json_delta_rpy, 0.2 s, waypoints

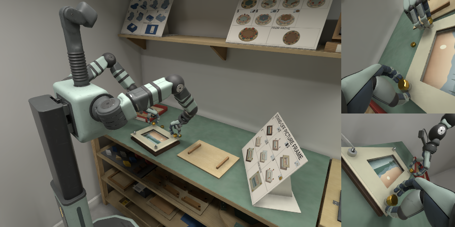R 520 -107 931, 1 0 -100, -7 100 0, 36, tips 13 15 104, 20 64 105, 5 64 105, -9 34 55. L 523 111 930, -1 1 -100, -91 42 1, 35, tips 12 -16 104, 19 -64 105, 5 -63 105, -9 -34 55. Base. Camera -276 -909 1617, 62 65 -43, 72 -69 -1

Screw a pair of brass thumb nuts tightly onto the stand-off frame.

{"right": {"position": {"x": 0.6, "y": -1.1, "z": -0.8}, "rotation": {"roll": -0.3, "pitch": 0.5, "yaw": 47.8}, "thumb": {"thumb_x": 0.1, "thumb_y": -0.1, "thumb_z": 0.0}, "index": {"index_x": -0.3, "index_y": 0.2, "index_z": -0.1}, "middle": {"middle_x": 0.0, "middle_y": 0.1, "middle_z": 0.0}, "ring": {"ring_x": 0.0, "ring_y": 0.0, "ring_z": -0.7}}, "left": {"position": {"x": 0.8, "y": -2.9, "z": 0.9}, "rotation": {"roll": 0.1, "pitch": -0.7, "yaw": 47.3}, "thumb": {"thumb_x": 0.1, "thumb_y": -0.4, "thumb_z": 0.0}, "index": {"index_x": 0.1, "index_y": -0.6, "index_z": 0.0}, "middle": {"middle_x": 0.0, "middle_y": -0.2, "middle_z": 0.0}, "ring": {"ring_x": 0.0, "ring_y": -0.1, "ring_z": -0.5}}, "base": {"forward": 0.1, "left": -0.2, "turn_left": 0.0}}
